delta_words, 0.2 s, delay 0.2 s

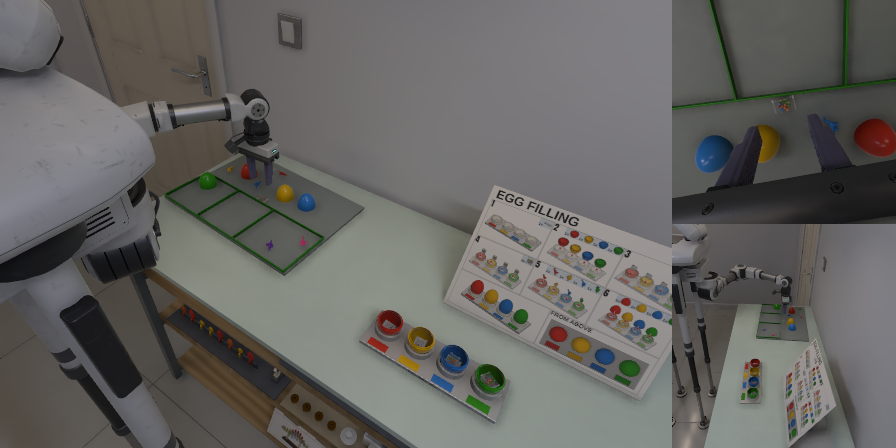R -190 669 981, 0 100 -1, -85 0 53, 49. Base. Camera 761, 3 65 76, 100 -5 0

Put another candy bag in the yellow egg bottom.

R down 26 away 2 ccw 2 close 6 B500500500
